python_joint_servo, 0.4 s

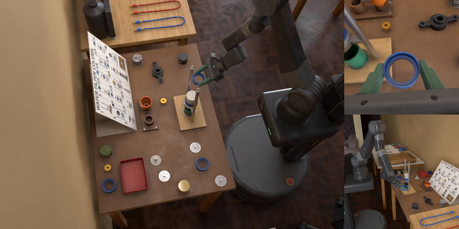R joints 54 50 106 101 37 33, 431 -272 105, 73 -1 -68, 0 -100 0, 59. Torso joints 458. Base. Camera 768 539 1499, -11 -42 -90, -98 19 3
arm.servo_j([0.949, 0.869, 1.849, 1.758, 0.643, 0.579])
arm.gripper.move(0.059)
torso.move(0.458)
base.move(0.000, 0.000, 0.000)

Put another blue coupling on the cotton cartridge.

arm.servo_j([0.847, 0.626, 2.030, 1.772, 0.590, 0.672])
arm.gripper.move(0.048)
